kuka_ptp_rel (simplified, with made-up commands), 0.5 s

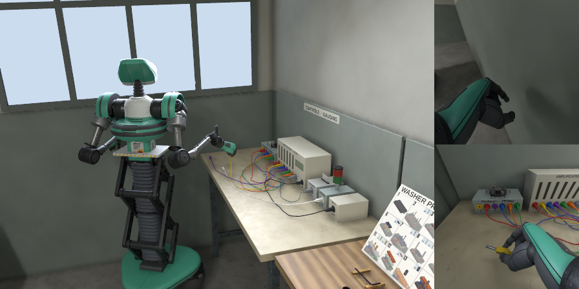R joints -39 7 30 135 -2 -58 86, 300 -461 82, 58 7 -81, 11 -99 0, 1, tips 15 35 124, 16 58 125, 7 45 63, -10 42 56, -22 41 51. L joints -36 13 0 144 -37 -91 122, 282 364 100, 57 15 -81, 27 -96 2, 13, tips 15 -27 125, 15 -66 125, 6 -43 74, -10 -40 66, -22 -39 60. Torso joints 363. Base. Camera -1867 -964 850, 92 25 -30, 25 -97 -5

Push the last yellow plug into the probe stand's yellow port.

R: PTP_REL {A1 -9.32, A2 -6.90, A3 5.00, A4 4.36, A5 2.01, A6 5.42, A7 0.64}
R: GRIP(0.0)
L: PTP_REL {A1 0.13, A2 0.00, A3 -0.05, A4 0.07, A5 -0.03, A6 -0.16, A7 -0.12}
SET_base({forward 26.3, left -8.0, turn_left 4.43})
